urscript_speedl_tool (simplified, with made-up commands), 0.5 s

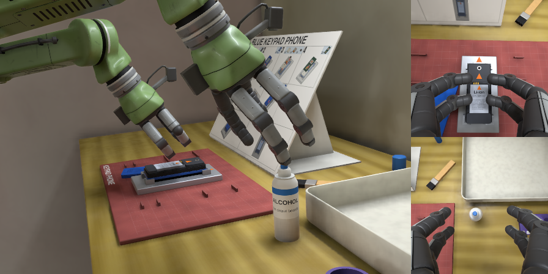R 76 127 533, 47 87 15, 30 0 -95, 89, tips 18 -53 146, 18 52 146, -18 52 146, -18 -53 147. L -70 204 804, 51 85 15, 29 0 -96, 20, tips 18 18 130, 18 -18 131, -18 -18 131, -18 18 131. Camera 275, -2 22 97, 100 8 0

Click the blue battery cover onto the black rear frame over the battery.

right: speedl(in_tool([0.000, -0.001, 0.000, 0.00, 0.00, 0.00]), a=5)
right: rq_move(74)
right: set_thumb([0.000, 0.000, 0.000])
right: set_index([0.000, 0.000, 0.000])
right: set_middle([0.000, 0.000, 0.000])
right: set_ring([0.000, 0.000, 0.000])
left: speedl(in_tool([-0.069, -0.142, -0.037, -0.19, -0.10, 0.36]), a=5)
left: rq_move(154)
left: set_thumb([0.000, 0.025, 0.002])
left: set_index([0.000, -0.026, 0.002])
left: set_middle([0.000, -0.025, 0.002])
left: set_ring([0.000, 0.026, 0.002])
